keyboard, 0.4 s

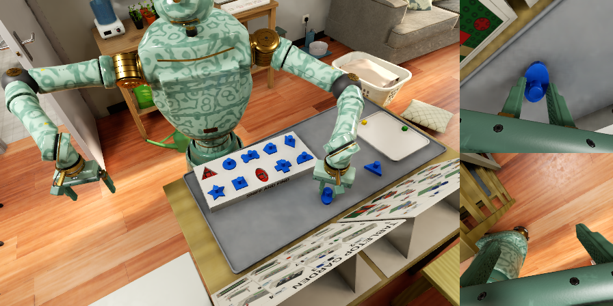R -494 668 488, 0 100 0, -98 0 -18, 110. L 251 755 503, 0 100 0, -92 0 38, 30. Base. Camera 789, -7 73 68, 100 9 0

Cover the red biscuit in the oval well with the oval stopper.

L> s1 x30
